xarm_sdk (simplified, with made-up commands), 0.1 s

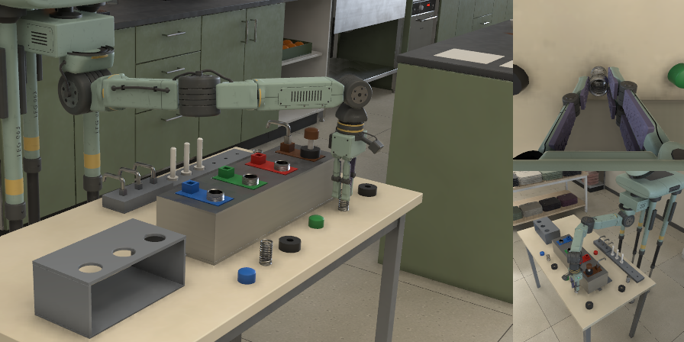R 837 247 51, 0 0 -100, 0 -100 0, 25. Base. Camera 1713 -1509 753, -51 80 -32, 83 56 5
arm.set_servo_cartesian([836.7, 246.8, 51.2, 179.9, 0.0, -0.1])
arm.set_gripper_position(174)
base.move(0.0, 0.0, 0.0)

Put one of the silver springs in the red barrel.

arm.set_servo_cartesian([836.7, 246.8, 63.2, 179.9, 0.0, -0.1])
arm.set_gripper_position(135)
